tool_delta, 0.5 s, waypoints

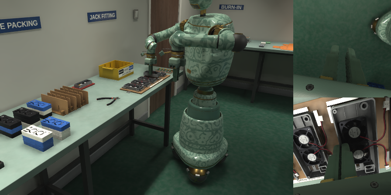R 34 550 1816, 0 100 0, 49 0 87, 1. L 160 414 1259, -1 100 0, 48 1 88, 13. Base. Camera 607, 0 38 92, 100 0 0

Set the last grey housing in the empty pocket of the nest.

R500500522500500500499 L500500500
